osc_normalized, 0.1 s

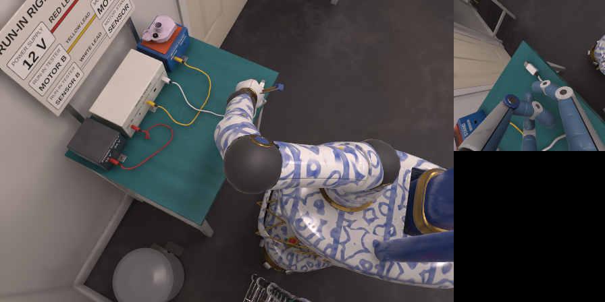R 384 -239 60, 0 -63 -77, 0 77 -63, 21, tips 0 28 102, 12 7 146, -12 7 147. Base. Camera 291 287 1021, 11 -30 -95, -96 -29 -2

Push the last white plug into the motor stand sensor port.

[-0.012, 0.000, -0.022, 0.000, 0.004, -0.026, 0.70, 0.000, 0.000, 0.000, 0.000, 0.000, 0.000, 0.000, 0.000, 0.000, 0.000, 0.000, 0.000]
